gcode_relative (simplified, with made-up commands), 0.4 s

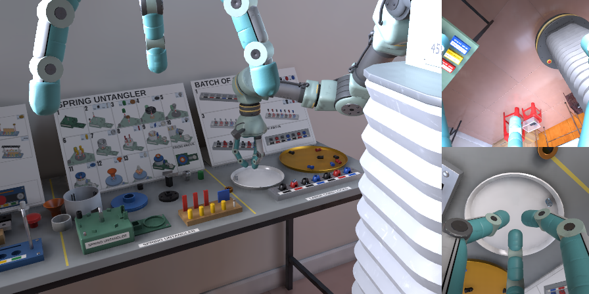R 298 -571 69, 0 1 -100, 37 -93 -1, 16, tips 0 -16 147, 14 8 147, -14 8 147. L 538 260 496, 0 0 -100, 0 -100 0, 142, tips 0 82 147, 71 -41 147, -71 -41 147. Base. Camera 536 581 553, -12 -93 -34, -99 15 -5

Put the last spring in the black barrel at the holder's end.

T1 G91 G1 X23.6 Y-19.2 Z-0.3 A-0.3 B-0.1 C-34.1 S16.5
